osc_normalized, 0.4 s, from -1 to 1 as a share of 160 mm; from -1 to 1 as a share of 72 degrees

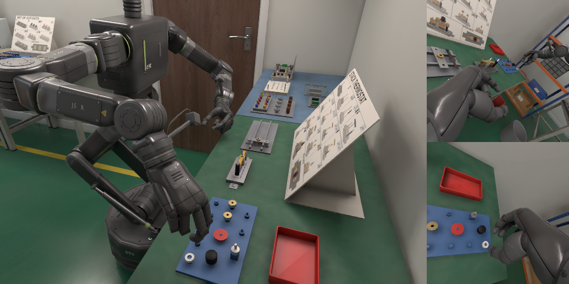R 480 -625 95, 0 1 -100, 87 -49 0, 24, tips 15 27 124, 24 66 125, 6 67 125, -10 40 65, -22 39 60. L 367 -153 70, -42 -88 -21, -90 43 0, 19, tips 15 -23 125, 15 -71 125, 6 -44 74, -10 -40 66, -21 -39 60. Base. Camera 628 -962 491, -25 83 -50, 95 30 1

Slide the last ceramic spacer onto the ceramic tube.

[-0.005, -0.045, -0.128, 0.001, 0.002, -0.020, 0.48, 0.000, 0.000, 0.000, 0.000, 0.000, 0.000, 0.000, 0.000, 0.000, 0.000, 0.000, 0.000, 0.000, 0.000, 0.000, 0.000, 0.000, 0.000, 0.000, 0.000, 0.000, 0.59, 0.000, 0.000, 0.000, 0.000, 0.000, 0.000, 0.000, 0.000, 0.000, 0.000, 0.000, 0.000, 0.000, 0.000, 0.000, 0.000, 0.000, 0.000]
